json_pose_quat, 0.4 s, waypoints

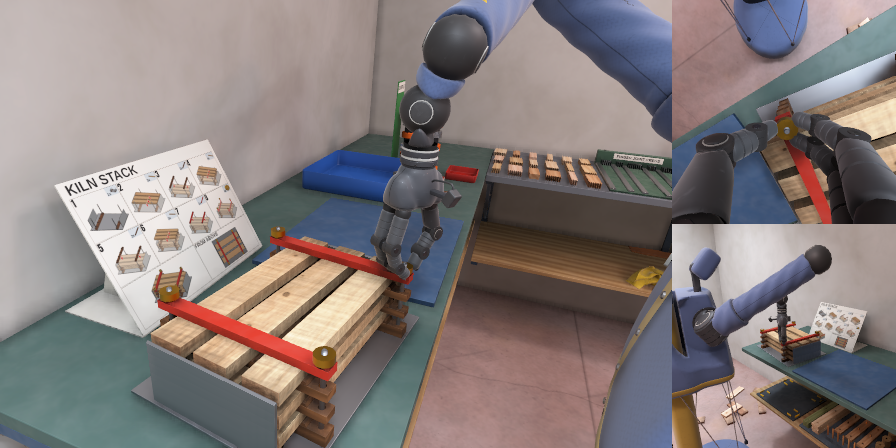R 514 -26 1008, 0 0 -100, 30 95 0, 16, tips 0 -19 176, 15 19 177, -15 19 178. Base. Camera 193 617 1372, 55 -74 -39, -79 -61 5
{"arm": {"position": [0.514, -0.026, 1.008], "rotation": [0.000, -0.150, -0.989, 0.001], "gripper": 0.016, "thumb": [0.000, -0.019, 0.176], "index": [0.015, 0.019, 0.177], "middle": [-0.015, 0.019, 0.178]}, "base": [0.000, 0.000, 0.000]}

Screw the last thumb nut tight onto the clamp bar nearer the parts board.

{"arm": {"position": [0.511, -0.026, 1.008], "rotation": [0.001, -0.429, -0.903, -0.002], "gripper": 0.001, "thumb": [0.000, 0.001, 0.166], "index": [0.015, 0.004, 0.171], "middle": [-0.015, 0.002, 0.171]}}
